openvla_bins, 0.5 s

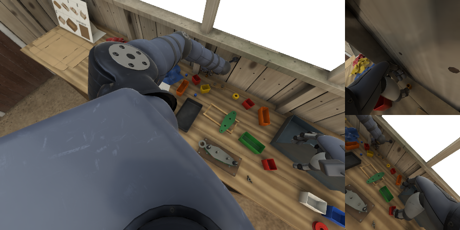R 382 116 391, 0 41 91, 39 -84 38, 60, tips 15 9 124, 24 84 125, 6 85 126, -10 40 65, -22 38 59. L 244 -295 885, 8 23 97, 48 84 -24, 27, tips 15 -26 124, 24 -67 125, 7 -68 125, -10 -40 66, -21 -39 59. Base. Head 62 66. Camera 1587, 0 -41 -91

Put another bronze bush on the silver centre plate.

128 128 128 128 128 128 162 128 128 128 128 128 128 128 128 128 128 128 128 128 128 128 129 137 152 128 128 128 71 128 128 128 128 128 128 128 128 128 128 128 128 128 128 128 128 128 128 128 128
